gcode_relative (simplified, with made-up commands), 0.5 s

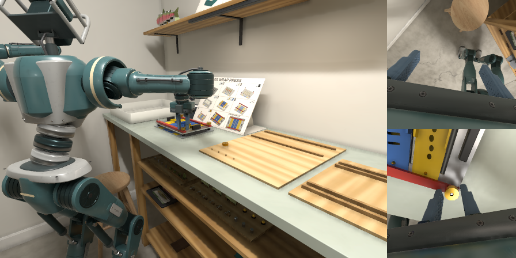R 329 -378 54, -1 0 -100, -8 -100 0, 32. L 365 370 236, 0 0 -100, 0 -100 0, 110. Base. Camera -602 -726 327, 92 29 -28, 29 -96 -3

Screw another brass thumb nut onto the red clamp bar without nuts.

T1 G91 G1 X0.2 Y0.3 Z0.3 A-0.1 B-0.2 C59.6 S32.2
